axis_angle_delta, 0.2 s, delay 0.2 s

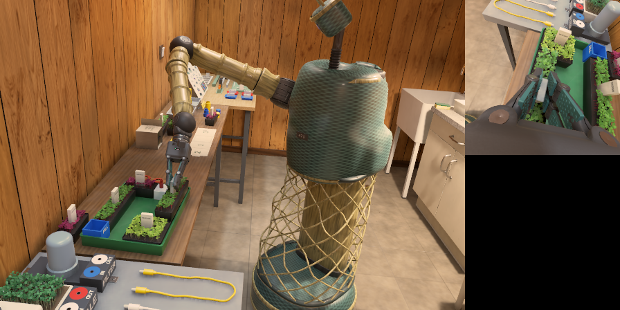R 787 -94 946, 52 45 -73, 66 -75 0, 12. Base. Camera 1454 908 1575, -63 -67 -39, -74 66 6

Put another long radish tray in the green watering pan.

position: -0.1 0.1 -2.5; gripper: 0.8
